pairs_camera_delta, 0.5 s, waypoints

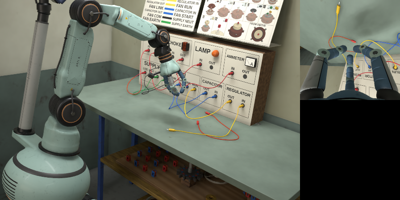R 124 -36 1536, 34 91 22, 23 -31 92, 19, tips 0 -17 147, 15 9 146, -15 9 146. Base. Camera 630, 7 -94 -34

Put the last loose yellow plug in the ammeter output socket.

position x=-5 y=+58 z=-45 rotation rx=+9.6 ry=+40.0 rz=+26.7 grip=+1 thumb thumb_x=+0 thumb_y=+0 thumb_z=+0 index index_x=+1 index_y=+0 index_z=+0 middle middle_x=-1 middle_y=+0 middle_z=+0 | base forward=+0 left=+0 turn_left=+0.0
